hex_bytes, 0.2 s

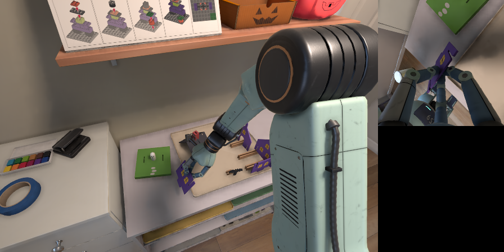R 1 604 347, -50 85 -19, 79 53 30, 1, tips 0 -11 146, 6 4 146, -6 4 146. Base. Camera 722, 0 70 71, 100 0 0

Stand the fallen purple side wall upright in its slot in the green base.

7FD7FA7FD800800800FFF800800800800800800800800800800800800
